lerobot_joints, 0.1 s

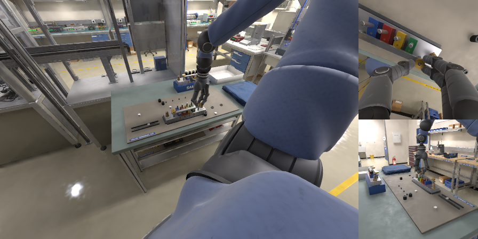R joints 0 132 -27 127 -45 19 -141, 447 -639 105, 0 0 -100, -8 -100 0, 18, tips 0 -20 176, 15 20 178, -15 21 178. Torso joints 596. Base. Head -48 44. Camera 108 -69 585, 48 -53 -70, -74 -67 0
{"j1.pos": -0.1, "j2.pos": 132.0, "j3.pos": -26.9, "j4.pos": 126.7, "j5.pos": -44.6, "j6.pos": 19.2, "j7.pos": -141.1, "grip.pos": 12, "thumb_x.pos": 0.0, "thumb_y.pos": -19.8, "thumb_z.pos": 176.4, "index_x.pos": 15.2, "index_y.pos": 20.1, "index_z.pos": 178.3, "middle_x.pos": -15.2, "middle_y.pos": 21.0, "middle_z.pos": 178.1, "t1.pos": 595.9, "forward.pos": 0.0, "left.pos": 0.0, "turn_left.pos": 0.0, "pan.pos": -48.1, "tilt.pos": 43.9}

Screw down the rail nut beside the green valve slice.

{"j1.pos": 0.0, "j2.pos": 131.7, "j3.pos": -26.6, "j4.pos": 126.6, "j5.pos": -45.1, "j6.pos": 19.2, "j7.pos": -137.7, "grip.pos": 1, "thumb_x.pos": 0.0, "thumb_y.pos": -10.4, "thumb_z.pos": 172.4, "index_x.pos": 15.2, "index_y.pos": 12.4, "index_z.pos": 174.8, "middle_x.pos": -15.2, "middle_y.pos": 13.3, "middle_z.pos": 175.5, "t1.pos": 595.9, "forward.pos": 0.0, "left.pos": 0.0, "turn_left.pos": 0.0, "pan.pos": -48.0, "tilt.pos": 43.9}
